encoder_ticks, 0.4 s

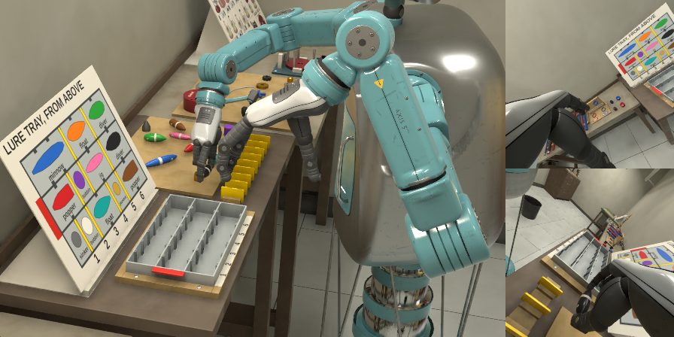R joints 70 56 -77 118 81 -50 -18, 423 -138 72, 1 2 -100, 27 96 2, 35, tips 16 12 124, 15 78 125, 6 45 64. L joints -6 78 77 118 95 -114 18, 309 475 389, 0 0 -100, -100 0 0, 96, tips 15 12 123, 21 -106 124, 4 -106 125. Torso joints 260. Base. Camera 352 1483 900, -2 -89 -45, -100 -1 5
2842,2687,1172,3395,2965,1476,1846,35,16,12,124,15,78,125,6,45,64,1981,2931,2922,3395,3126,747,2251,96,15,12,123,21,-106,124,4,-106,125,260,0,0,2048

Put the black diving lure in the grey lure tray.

2857,2491,1155,3339,2859,1434,1968,19,16,19,124,15,71,125,6,45,64,1982,2931,2923,3395,3127,746,2252,96,15,12,123,21,-106,124,4,-106,125,260,0,0,2048
